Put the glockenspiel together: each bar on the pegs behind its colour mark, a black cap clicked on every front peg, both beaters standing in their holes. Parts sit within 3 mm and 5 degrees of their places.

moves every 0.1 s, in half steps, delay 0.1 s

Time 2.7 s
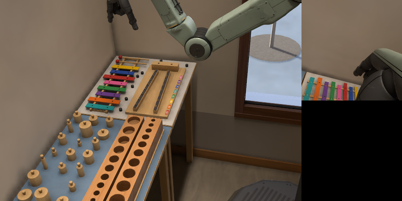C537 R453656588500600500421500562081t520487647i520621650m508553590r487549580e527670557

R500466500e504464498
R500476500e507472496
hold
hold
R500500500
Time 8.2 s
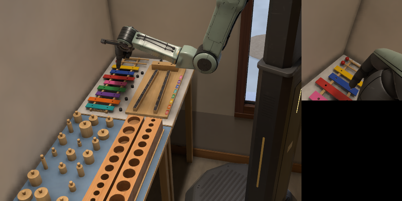C537 R436733636472595510511493599021t519528649i520584650m508553590r487548580e535695573

R465584519499522507500
R469580519501522506500
R478566514501516506500
R489548506
R498528501500502500500
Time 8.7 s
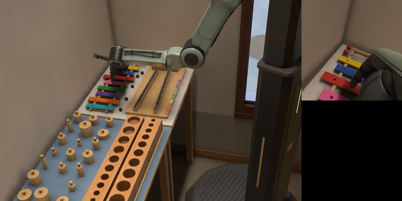C537 R428754641469594515528494596021t519528649i520584650m508553590r487548580e523691577

R500508500500502500500
hold
hold
R500504500t500501500i500499500
R501518502t500502500i500497500
R500530504t501508498i501492498m500500498r500500498
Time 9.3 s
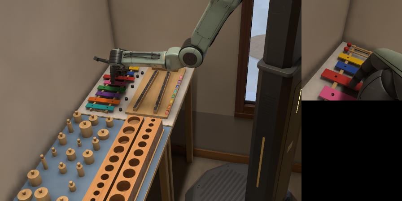C537 R428757641469594516529494595021t519528649i520584650m508553590r487548580e521690577

R499530503t500502500i500498500m499500500r499500500
R500522500m500500501r500500501
R502512499m500500501r500500501
hold
hold
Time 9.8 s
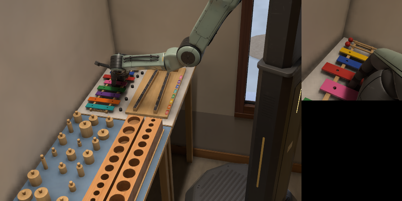C537 R428763642469594516529494595016t520531649i520581650m508552590r487548580e520689578

hold
Rt500502500i500497500
hold
Rt500505499i501495499m500500499r500500499
Rt499502500i500498500m500501500r500500499
Rt500501500
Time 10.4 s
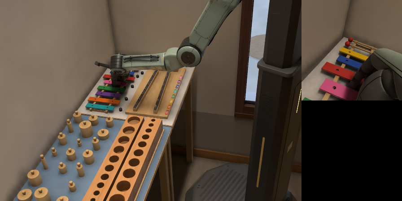C537 R428763642469594516529494595013t520533649i521578650m508552589r487548579e520689578

Rt500505499i500494499m500500499
Rt501510498i501489497m500500496r500500497
Rt501513497i502487496r500500496
Rm500500496
R498498501t501513497i502488497m500500496r500500497
R498492501m500500496r500500497
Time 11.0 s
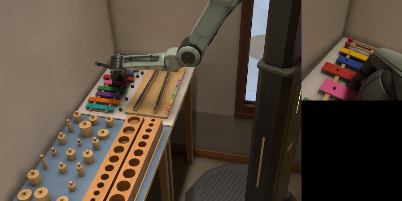C537 R428763642469594516529494595011t519534649i521576650m508553585r487548575e520689578

R500480500m500500496r500500497
R504466500m500500496r500501497
R515444503t502512497i502489497r500501497
R531432506t502511497i501490497m500500497r500501497
R560448510t502510498i501491498m500501497r500501497
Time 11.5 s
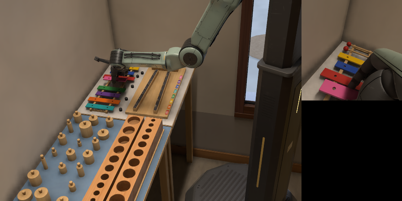C537 R429755642469594516529494595011t519534649i521576650m508553579r487549571e523691577

R588478515r500501498
R601496518r500502499
R602500519500498500500t501509498
R602502519t501507498i501492498
R601502518t501506498i501493498
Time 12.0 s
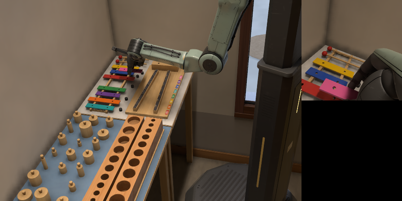C537 R452748646469594515528494596012t520535649i521577650m508554576r487552568e544697573

R601502518t501505499i501494499m500499501r500499501
R599502519t501506499m500499502
R597504520t501510498i501491498m500500501
R588506515
R558516509t500507498i500493498m500501499r500501499
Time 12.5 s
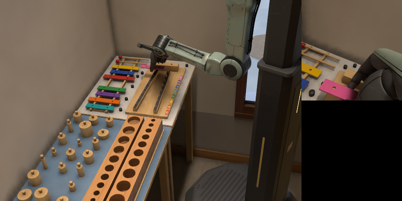C537 R479748652468594515528494596012t520534649i521577651m508553577r487551569e564699564

R525524504t500506499i501494498
R505520502t500505499i501495499m500500501r500500501
Rm500499502r500499502
R500500500t501508498i501493498
Rm500500499r500500499
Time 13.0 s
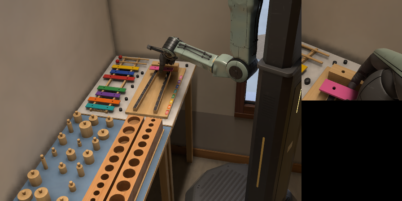C537 R487752653469594515528494596013t520534649i521577650m508554577r487551569e568699560

Rm500500499r500500499
R502502499501500502500t501509498i501491498
R504502498499500503500t501512497i501488497
R502502499t501513497i502487497m500500499r500501499
R500504500i502488497
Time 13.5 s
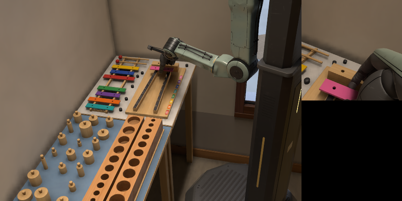C537 R488753653468594515528494596011t520535649i521577650m508553577r487551569e568699560

R500508500t501512497m500501499
R500510500t501510498i501490498
Rt501509498i501491498
Rt501508498i501492498
Rt501506499i501493498m500500501
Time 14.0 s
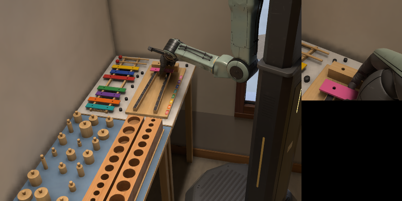C537 R488755653468593515528495596012t520535649i520577651m508554576r487552568e568699560

Rt501505499i501495498m500499503r500499502
Rt501504499i501496499m500499504r500498504
R500502500m500499505r500498504
R500502500500498500500t501508498i501492498
R500504500t500511497i501488497m500500499r500501499
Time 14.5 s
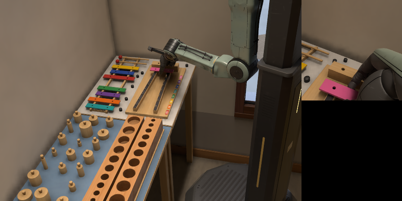C537 R488755653468593515528495596012t520534649i521578650m508553580r487550571e568699560

R500506500m500500497r500501497
R500508500t501511497i502488497m500500496
R500510500m500501497r500501498
Ri502489497r500501498
hold
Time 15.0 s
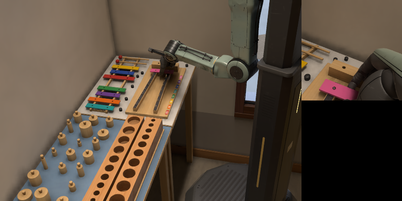C537 R488757653467593514528495596011t520535648i521577650m508553577r487551569e568699560

hold
R500502500t501505499i501495499
Rt499500500i500499500r500500501
Rt500499500i500501500
hold
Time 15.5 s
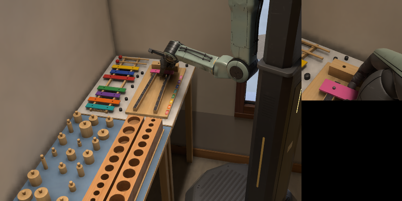C537 R488757653467593515528495596013t520534649i521578651m508554577r486552568e568699560

R500498500t500499500i500501500
R500494500i500501500
R500482500t500495500i499505500m500500501
R495470498t500495500i499506500m500499506r500498505
R472466486m500500507r500499506
R446468473t500499500m500500507r500499506
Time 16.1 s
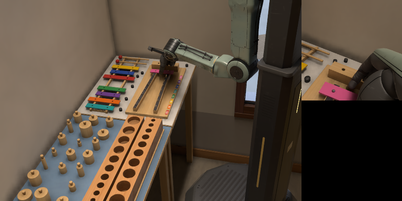C537 R487753653468593515528495596020t520529649i520583651m508553578r487551570e568699560

R424484462i500500499m499499506r500499506
R413500454500500500500r500498505
R410506452m500499504
R410504453
R410504453r500500501
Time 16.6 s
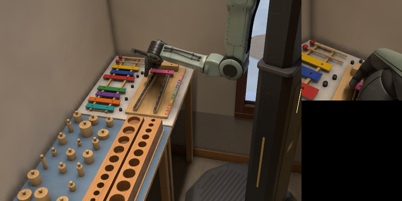C537 R467750642468593516528494596021t520528649i520584650m508552588r487548579e559699566

R410506453497500499500m500501501
R410506453
R410504453500500500500
R410504453500500500500
R411504455
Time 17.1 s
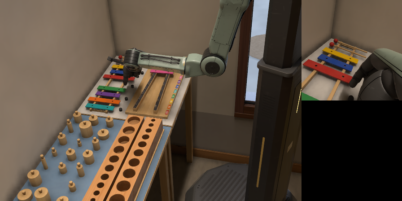C537 R443751629468593516529494596022t520528649i520585650m508553590r487548580e540697570

R414506456
R422508458
R450516475
R478524489
R496518497498500501500
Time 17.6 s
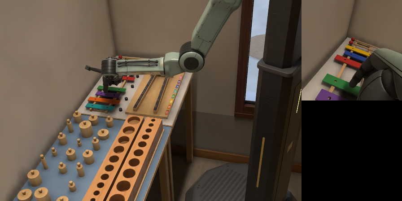C537 R422754618469594516529493596022t520528649i520585650m508553590r487548580e519690569

hold
hold
hold
R500516500t500502500
R499532503t500503500i500497500
